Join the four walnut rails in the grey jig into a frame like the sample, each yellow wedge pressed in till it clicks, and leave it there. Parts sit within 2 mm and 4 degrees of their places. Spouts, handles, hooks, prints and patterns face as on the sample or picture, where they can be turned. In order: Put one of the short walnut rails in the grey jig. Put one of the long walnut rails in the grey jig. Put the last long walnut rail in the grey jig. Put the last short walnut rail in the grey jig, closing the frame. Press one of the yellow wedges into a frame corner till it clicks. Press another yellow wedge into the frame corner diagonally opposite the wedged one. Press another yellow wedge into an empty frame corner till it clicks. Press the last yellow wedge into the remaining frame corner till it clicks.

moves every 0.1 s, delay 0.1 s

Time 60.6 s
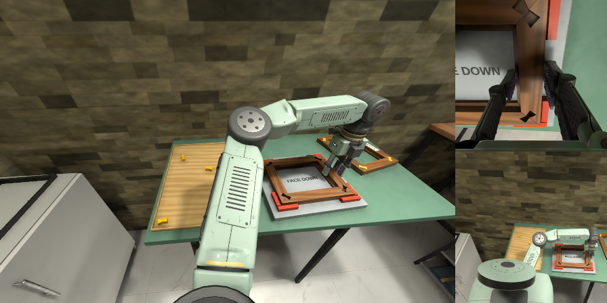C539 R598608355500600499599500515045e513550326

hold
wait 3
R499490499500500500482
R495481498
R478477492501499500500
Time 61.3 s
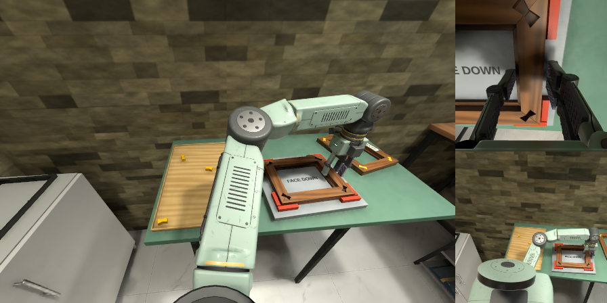C539 R597605355500600499599500515042e512548325

R459481485500497500500e455494502
R444489481500495500500e440499502
R440495479500493500500
R439499478499492501500e437504494
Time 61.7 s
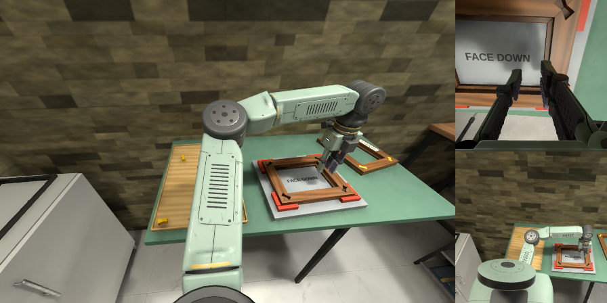C539 R580599349501600501598499520027e490545325

R440500477499492501500e439510492
R439501479499492500500e440508486
R439500478499492500500e440502479
R439500478499492501500e443501474
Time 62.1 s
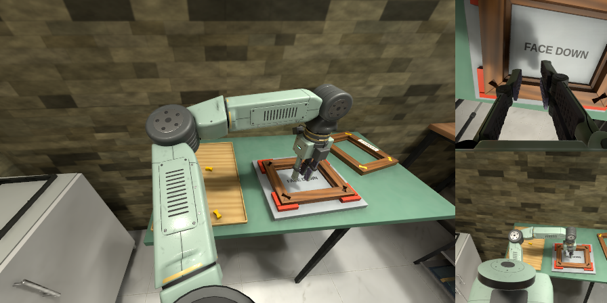C539 R555598340501600501595499531027e464547319

R438501477499492501500
R438501477499492501500
R438500477499492501500
R439501478499492501500
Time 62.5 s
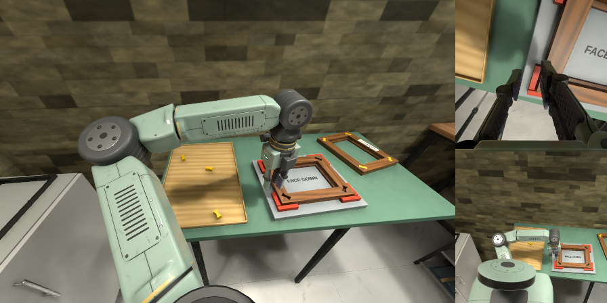C539 R530599330500600501591499542027e441548303

R439503478499492500500e451506447
R440506478499492500500
R445510480499493501500
R457516484499495501500
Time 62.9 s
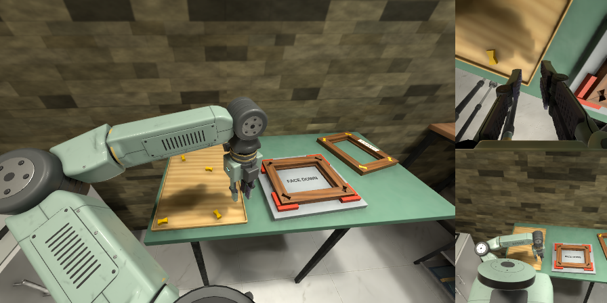C539 R508600322501600501586499551027e425551286

R468519489499496501500
R481518493
R492514497
R498508499
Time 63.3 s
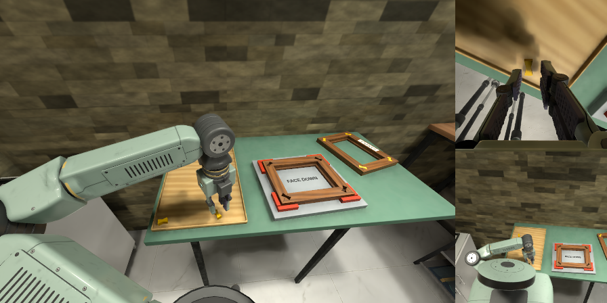C539 R494608317500600500583500556027e416558272

R500503500
hold
hold
R500505500
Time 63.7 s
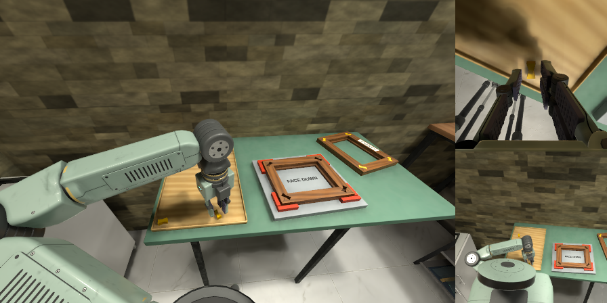C539 R494609317500600500583500556027e416558272

R500510500
R500512500
R500509500500500500480
R500505500
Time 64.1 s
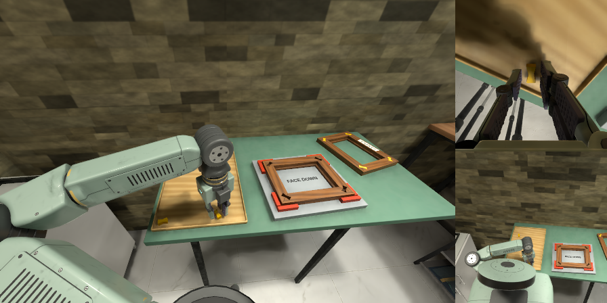C539 R494613316500600500583500556027e416560272

R500503500
Re499505501
hold
hold
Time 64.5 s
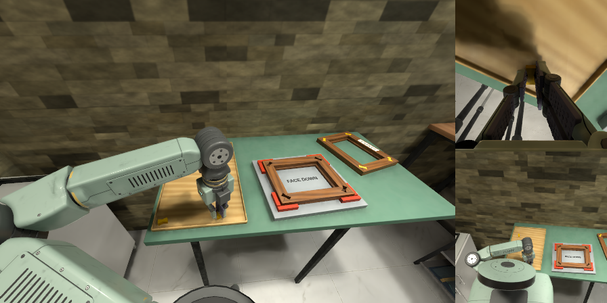C539 R494614317500600500583500556013e416561272

hold
hold
hold
R500490500
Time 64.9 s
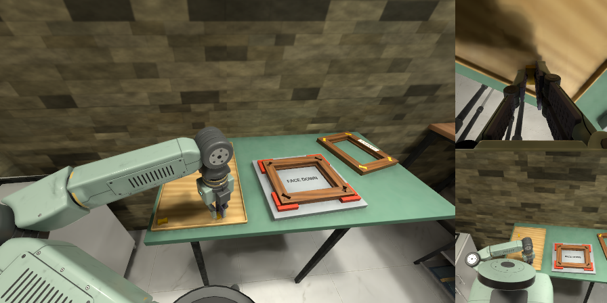C539 R494614317500600500583500556012e416561272

R503479500
R514466503500497500500
R527462506500494500500
R544470510500491500500
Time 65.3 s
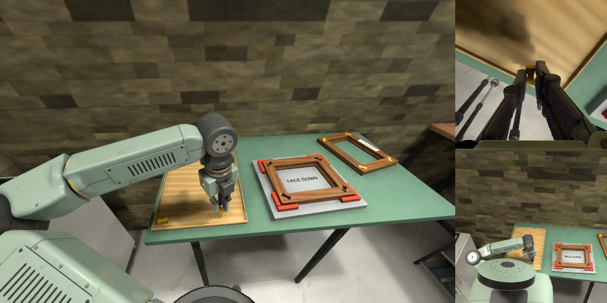C539 R497603317500600500582500558012e418556274

R557483512500489499500
R562493513500488499500e544486555
R563498513500488499500e547498557
R563501513500488499500e550507556
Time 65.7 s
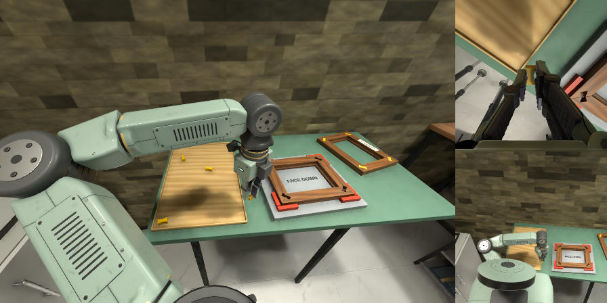C539 R520597322500600500572501570012e432544292

R559502512501489500500e550502545
R551504510501491499500
R540505508501493499500
R526507506
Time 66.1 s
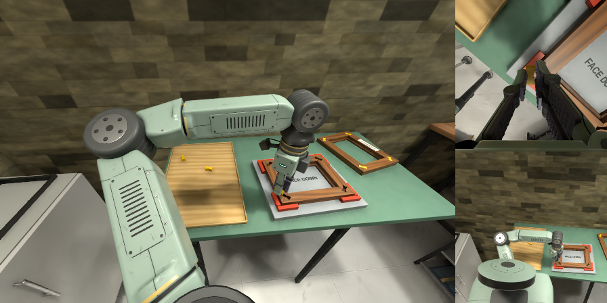C539 R545598327499600500560501580012e456543313

R514507504
R506505502
hold
hold
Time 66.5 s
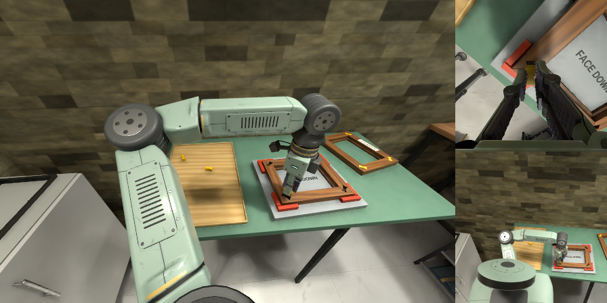C539 R549600328500600500559500580012e459544315

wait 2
R500505500
R500510500
R500511500
R500509500
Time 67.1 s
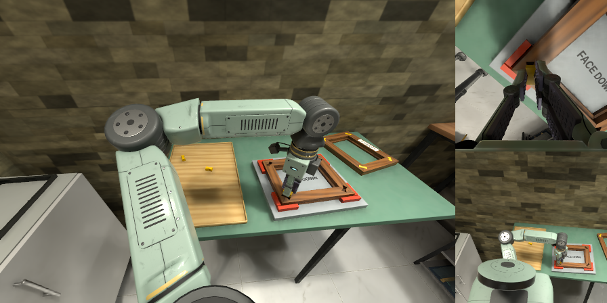C539 R548602328500600500559500581012e459545315

R499508499
R500507500
R500504500
hold
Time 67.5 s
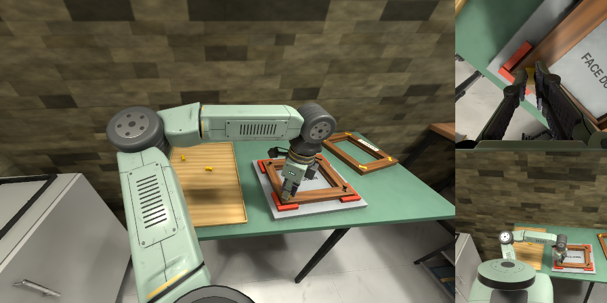C539 R548606328500600500559500581012e459546316

hold
hold
R500500500500500500510
R500500500500500500506
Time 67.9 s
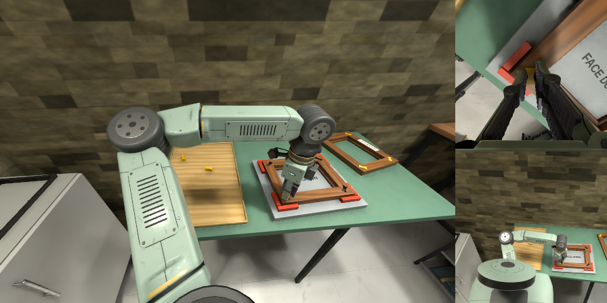C539 R548606328500600500559500580013e459546315

hold
hold
R500498500
R500495500
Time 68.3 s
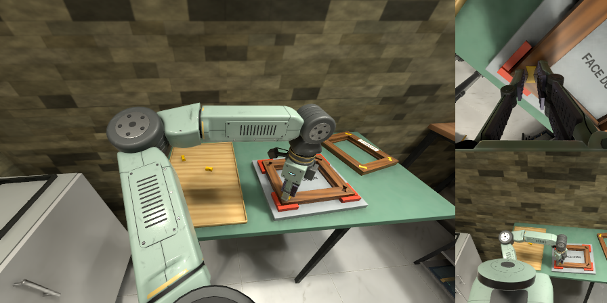C539 R548605328500600500559500580018e459545315

R500494500500500500482
R500496500
R500500500
R500506500
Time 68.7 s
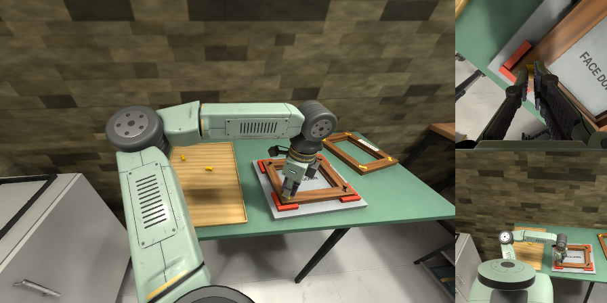C539 R548604328500600500559500580000e459545315

R500510500
R500511500
R500511500
R500515500
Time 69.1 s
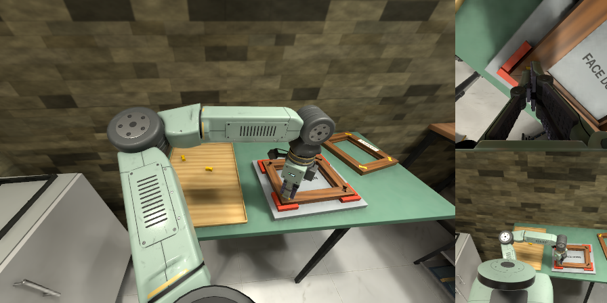C539 R549606328500600501559499580000e459546316

R500517500
hold
hold
R500508500e499506502
R498498502499499501520
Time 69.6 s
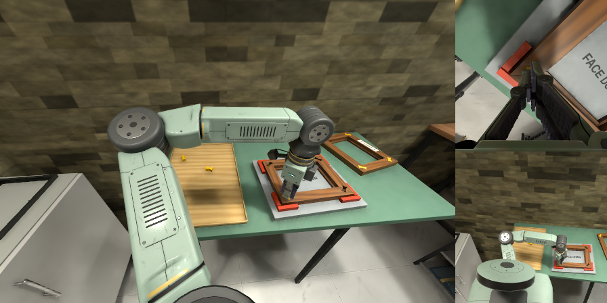C539 R549607329500600500559499580000e459546316

R488486508
R475475515501498500500
R460479522501494500500
R451490528500491500500
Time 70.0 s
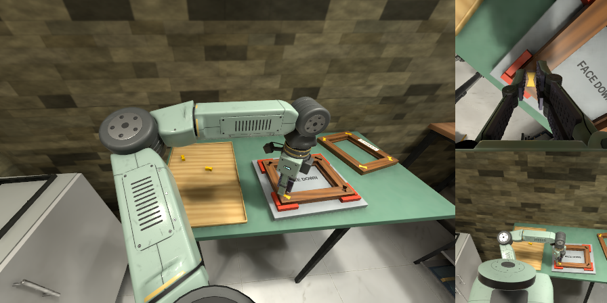C539 R542600332500600500557500582024e452544311

R446498532499489500500e465510479
R447500532500489500500
R445500532500489500500
R447500531500490501500
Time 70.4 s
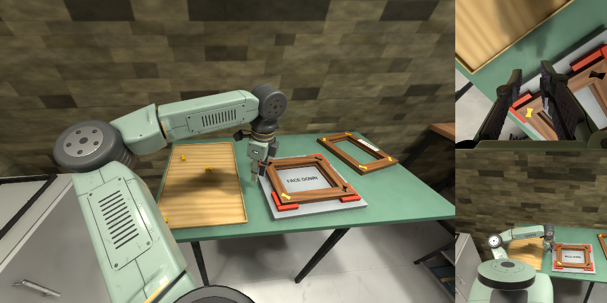C539 R522599343501600500546500589026e442548304

R446501532500489501500
R447503532501489501500
R450507530501490500500
R454511527500491500500
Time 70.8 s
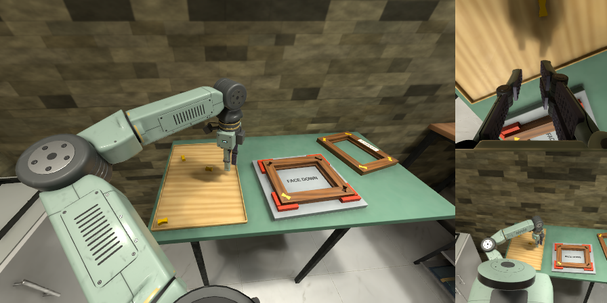C539 R497599358500600500530500595026e432551296

R464516522500493501500e492514497
R474519516501495501500e494513499
R486518509
R494514504
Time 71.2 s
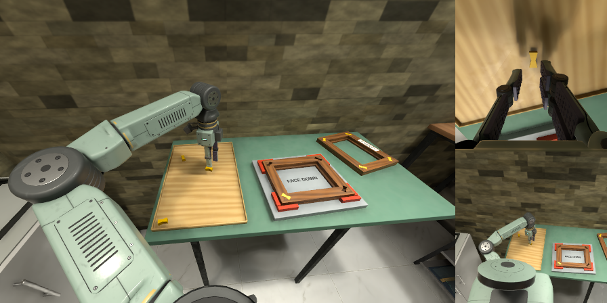C539 R483606366501600500521500598026e429556294

hold
R500502500
hold
hold
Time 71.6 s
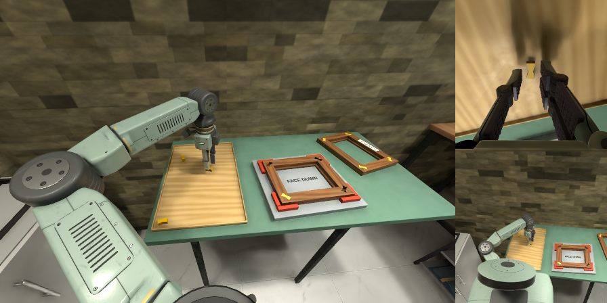C539 R482609367500600500521500598026e429557294

R501506500
R501511500
R500512500
R500509500500499500481
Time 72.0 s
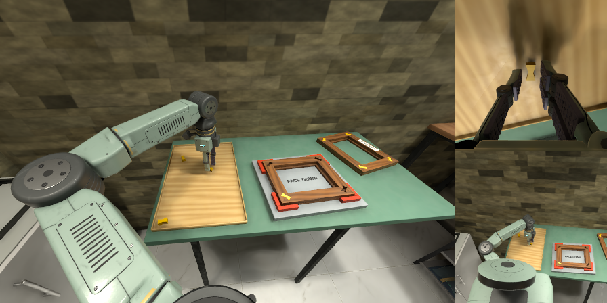C539 R483612367500600500521500598026e429558295

R500506500
hold
R500501500
hold
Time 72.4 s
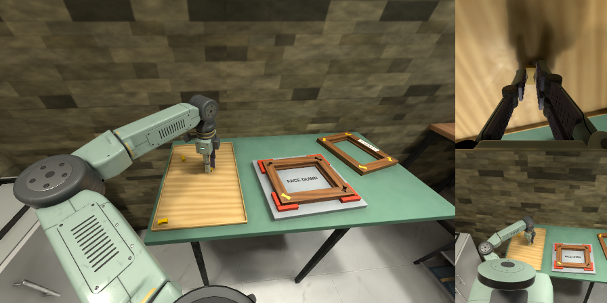C539 R483614367500600500520500598013e428559295

hold
hold
hold
R500490500
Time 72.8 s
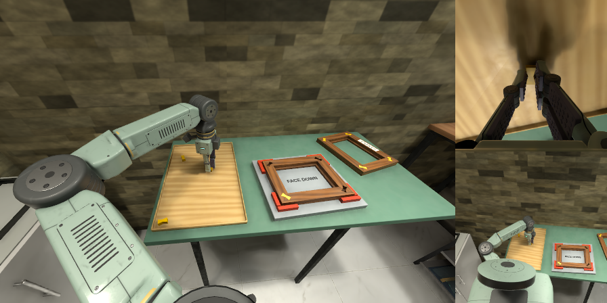C539 R483614367500600500520500598012e428559295

R502478500
R514465501500501500500
R529461502500503500500
R546470503499505501500
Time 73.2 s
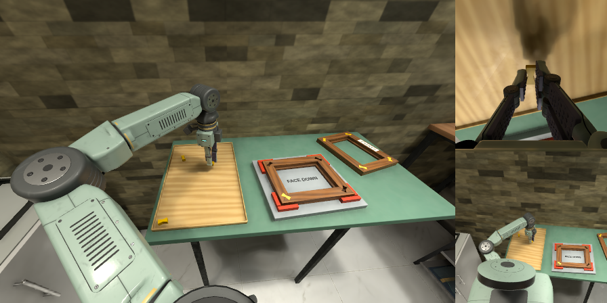C539 R488601367500600500522499598012e433552297

R557484503499507500500
R565494504500508500500
R566499504501508500500e538500531
R564500504501507500500
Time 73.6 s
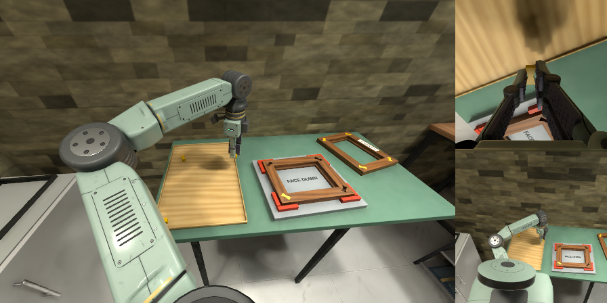C539 R510597368499600500531501595012e443549306

R565501504500508499500
R566500504500508499500
R566500504500508499500
R565500504501508500500
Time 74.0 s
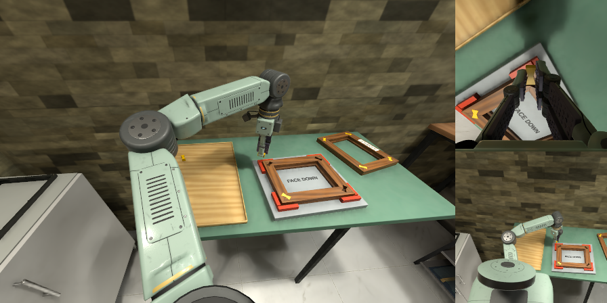C539 R541597371500600499542501591012e467549321

R565500504501508500500
R565500504501507499500
R565500504501507499500
R562501504501508499500
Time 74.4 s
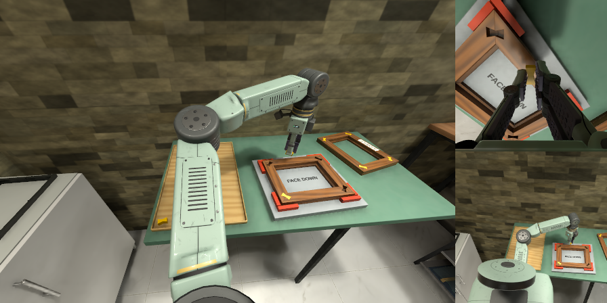C539 R568597372500600499552501585012e492549327

R559502504501507500500
R551504504501505500500
R540505503501503499500
R525506503
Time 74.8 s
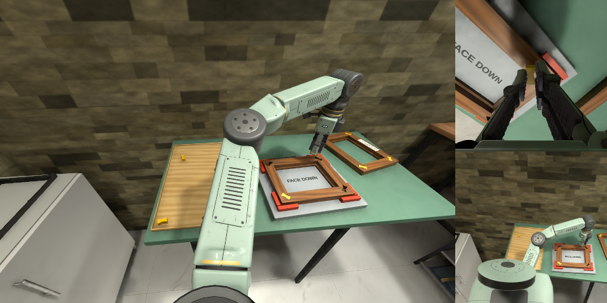C539 R588598373499600500558501581012e511551327

R515507502
R506505501500500500500
hold
R499500501
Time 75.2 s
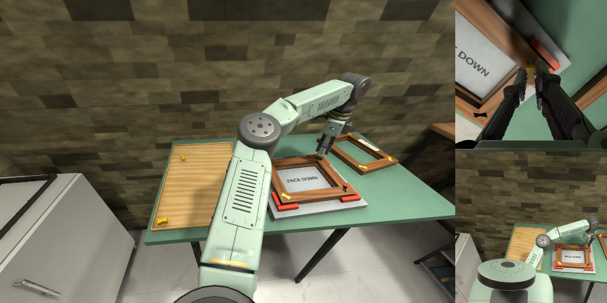C539 R593600374500600500559500581012e519553326

hold
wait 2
R500505500
R500510501
R500512501
